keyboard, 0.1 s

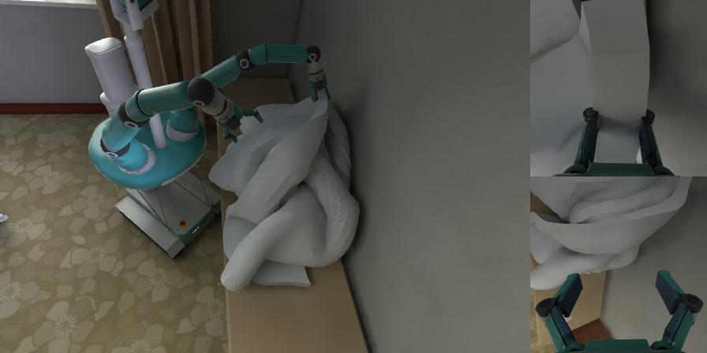R 18 669 682, 57 78 26, 72 -62 30, 96. L 373 848 1080, 43 86 -26, 89 -46 -6, 28. Camera 1841, 9 80 59, 99 -11 0

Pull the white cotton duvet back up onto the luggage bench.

L> a1 f6 w7 x9
